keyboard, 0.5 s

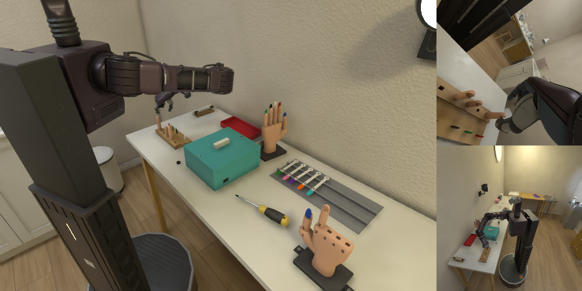R -270 493 1037, -16 93 34, -91 -1 -41, 26, tips 13 13 104, 13 66 105, 6 36 62, -8 34 56, -18 32 50. Base. Camera 644, -2 56 83, 100 4 0

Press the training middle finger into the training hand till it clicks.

> a42 f24 w41 i1 q12 j1
